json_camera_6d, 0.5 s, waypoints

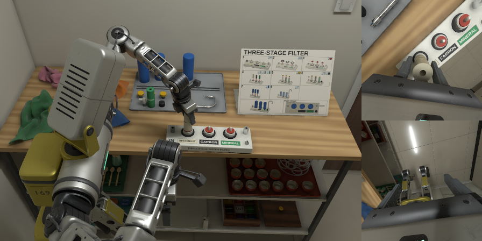R -36 229 955, -1 72 69, -1 69 -72, 110. L 34 -12 1418, 20 61 77, 53 59 -61, 47. Base. Camera 1938, 1 -72 -69
{"right": {"position": [-0.036, 0.229, 0.955], "rotation": [1.000, 0.020, -0.001, -0.015, 0.691, -0.722], "gripper": 0.110}, "left": {"position": [0.034, -0.012, 1.418], "rotation": [0.820, -0.533, 0.207, 0.534, 0.586, -0.609], "gripper": 0.047}, "base": [0.000, 0.000, 0.000]}

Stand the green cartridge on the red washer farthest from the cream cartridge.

{"right": {"position": [-0.036, 0.229, 0.955], "rotation": [1.000, 0.020, -0.001, -0.015, 0.692, -0.722], "gripper": 0.110}, "left": {"position": [0.030, -0.073, 1.367], "rotation": [0.807, -0.543, 0.234, 0.559, 0.573, -0.599], "gripper": 0.047}, "base": [0.000, 0.000, 0.000]}
